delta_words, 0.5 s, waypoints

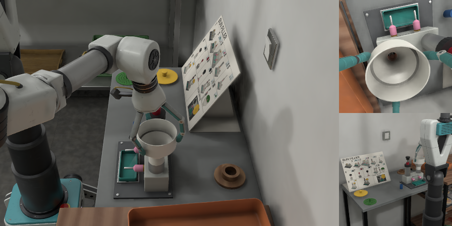R -11 735 768, 14 98 14, 62 -19 76, 105, tips 0 -58 198, 53 31 199, -49 29 199. Camera 897, 2 64 77, 100 -3 0

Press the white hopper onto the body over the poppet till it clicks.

R right 2 near 1 tipaway 0 close 13t500502500i496498500m503498500
